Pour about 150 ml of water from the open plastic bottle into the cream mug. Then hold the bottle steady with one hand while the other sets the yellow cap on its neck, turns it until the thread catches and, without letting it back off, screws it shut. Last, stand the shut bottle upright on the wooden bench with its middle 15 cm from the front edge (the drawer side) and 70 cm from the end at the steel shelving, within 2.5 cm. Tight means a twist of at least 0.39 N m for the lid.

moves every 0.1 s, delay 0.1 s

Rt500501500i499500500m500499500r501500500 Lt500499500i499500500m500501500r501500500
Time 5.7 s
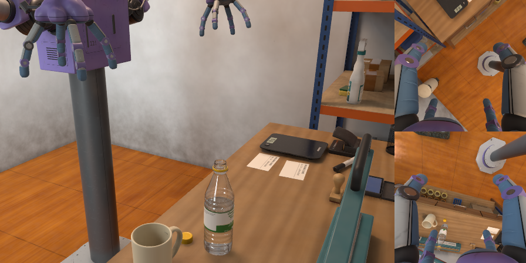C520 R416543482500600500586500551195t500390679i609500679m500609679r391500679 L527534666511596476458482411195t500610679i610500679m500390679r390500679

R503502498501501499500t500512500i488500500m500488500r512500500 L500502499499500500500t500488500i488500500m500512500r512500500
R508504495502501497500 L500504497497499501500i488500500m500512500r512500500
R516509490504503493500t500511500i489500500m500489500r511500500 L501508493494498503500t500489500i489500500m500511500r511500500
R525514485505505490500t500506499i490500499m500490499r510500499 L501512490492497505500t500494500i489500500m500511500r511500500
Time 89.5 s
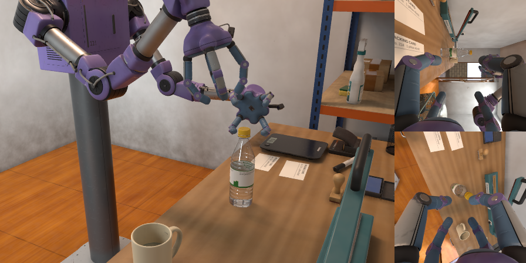C520 R512559477531593481500480402064t500459679i542500679m500542678r458500679 L542599549481502402569429486123t500571679i571500679m500429679r429500679

hold
hold
hold
hold
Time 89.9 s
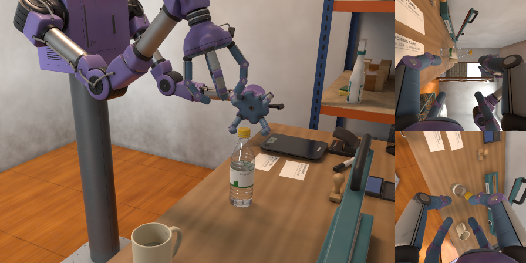C520 R512559477531593481500480402064t500459679i542500679m500542678r458500679 L542599549481502402569429486123t500571679i571500679m500429679r429500679

hold
hold
hold
hold
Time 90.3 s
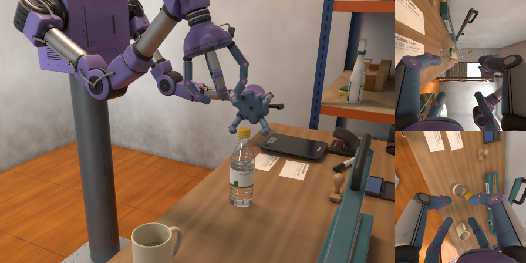C520 R512559477531593481500480402064t500459679i542500679m500542678r458500679 L542599549481502402569429486123t500571679i571500679m500429679r429500679

hold
hold
hold
hold
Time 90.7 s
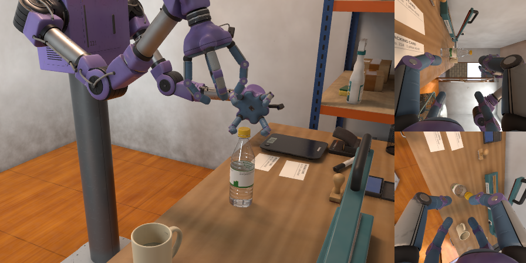C520 R512559477531593481500480402064t500459679i542500679m500542678r458500679 L542599549481502402569429486123t500571679i571500679m500429679r429500679

done
